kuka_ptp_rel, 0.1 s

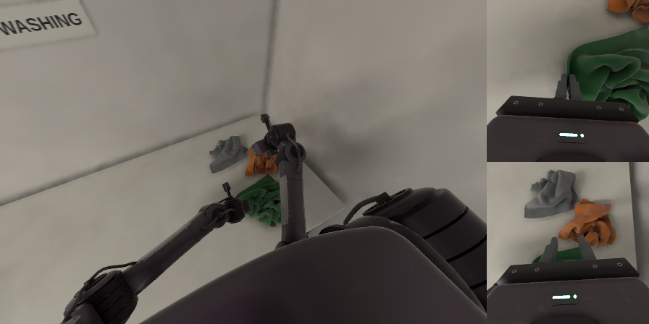R joints 8 -10 30 105 -22 -81 -10, 542 -341 999, 50 2 -87, 2 -100 -1, 40. L joints 35 -1 -82 66 -22 -54 93, 430 -170 833, 38 -22 -90, -24 -96 14, 4. Torso joints 881. Base. Head -28 52. Camera 122 -38 1585, 54 -29 -79, -47 -88 0

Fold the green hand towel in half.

R: PTP_REL {A1 0.03, A2 -0.04, A3 0.09, A4 -0.01, A5 -0.04, A6 0.00, A7 -0.05}
L: PTP_REL {A1 -0.24, A2 0.88, A3 1.10, A4 2.12, A5 -1.20, A6 -1.29, A7 0.22}
L: GRIP(0.0)
